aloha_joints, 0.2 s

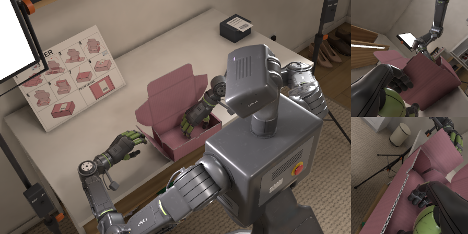R joints 53 47 -70 109 75 -53 -33, 424 -91 817, 16 0 -99, 10 99 2, 61, tips 13 9 123, 20 86 125, 4 84 125, -13 85 122, -27 87 109. L joints 25 39 -24 80 129 -73 -94, 463 150 878, 15 -75 -65, 5 66 -75, 34, tips 16 -26 123, 21 -73 125, 4 -76 124, -12 -78 122, -28 -80 109. Torso joints 391. Base. Camera -431 566 2017, 58 -38 -72, -62 -78 -9
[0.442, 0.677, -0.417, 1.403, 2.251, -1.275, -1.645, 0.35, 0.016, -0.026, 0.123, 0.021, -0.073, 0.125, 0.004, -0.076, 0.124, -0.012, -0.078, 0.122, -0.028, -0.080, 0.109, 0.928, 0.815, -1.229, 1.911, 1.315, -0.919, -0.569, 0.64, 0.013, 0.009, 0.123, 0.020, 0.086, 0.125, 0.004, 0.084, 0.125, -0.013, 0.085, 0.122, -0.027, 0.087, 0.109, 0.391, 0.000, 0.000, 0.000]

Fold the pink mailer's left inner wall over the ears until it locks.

[0.441, 0.635, -0.429, 1.493, 2.222, -1.192, -1.576, 0.20, 0.016, -0.029, 0.122, 0.021, -0.070, 0.124, 0.004, -0.073, 0.125, -0.012, -0.077, 0.122, -0.028, -0.079, 0.109, 0.912, 0.814, -1.239, 1.892, 1.318, -0.908, -0.592, 0.61, 0.015, 0.010, 0.124, 0.021, 0.085, 0.126, 0.004, 0.084, 0.125, -0.013, 0.085, 0.122, -0.027, 0.087, 0.109, 0.391, 0.000, 0.000, 0.000]
